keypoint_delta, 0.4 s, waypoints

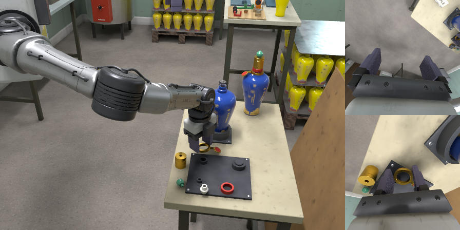R 93 675 891, 7 100 3, 77 -7 63, 44. L 4 345 1307, 0 100 0, 23 0 -97, 94. Camera 724, 0 54 84, 100 0 0

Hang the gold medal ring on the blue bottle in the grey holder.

R502442500519499485469504511 L500500500
